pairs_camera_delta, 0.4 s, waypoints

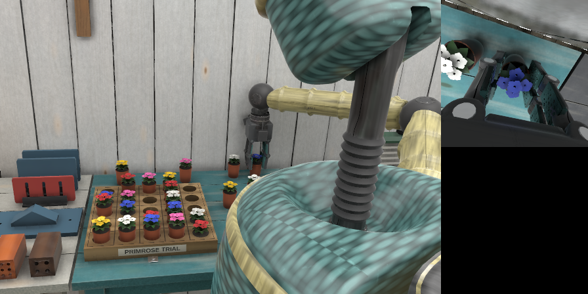R 122 51 1445, -5 93 37, 98 -3 20, 38. Base. Camera 1475, 5 -93 -37

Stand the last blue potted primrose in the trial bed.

position x=-3 y=-60 z=-30 grip=-2 | base forward=+0 left=+0 turn_left=+0.0
